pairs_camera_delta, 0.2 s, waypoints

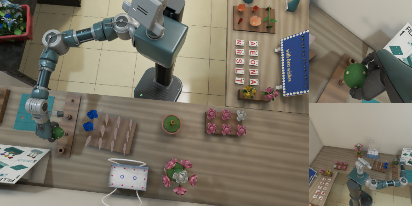R -531 159 1081, 0 22 98, -14 97 -21, 40, tips 15 9 124, 15 84 125, 6 44 68, -10 41 61, -21 40 55. Base. Camera 1238, 0 -22 -97

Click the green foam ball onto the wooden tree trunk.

position x=+30 y=-11 z=-49 rotation rx=+0.0 ry=-0.9 rz=-4.2 grip=-15 thumb thumb_x=+0 thumb_y=+3 thumb_z=+0 index index_x=+0 index_y=-4 index_z=+0 middle middle_x=+0 middle_y=+0 middle_z=+1 ring ring_x=-1 ring_y=+0 ring_z=+0 little little_x=+1 little_y=+0 little_z=+0 | base forward=-1 left=+0 turn_left=+0.0
